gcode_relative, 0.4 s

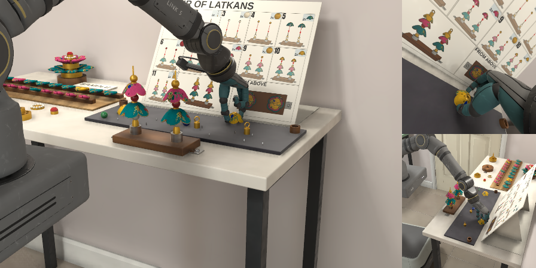R 648 -176 22, 2 -1 -100, 90 -44 2, 19, tips 12 16 104, 12 60 105, 6 37 60. Camera -422 -512 344, 89 35 -31, 36 -93 0

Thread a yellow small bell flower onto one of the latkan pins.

G91 G1 X0.6 Y0.0 Z-5.3 A2.7 B5.7 C0.1 S23.9
M100 (thumb) -0.1 -4.0 0.2
M100 (index) 0.0 5.2 0.1
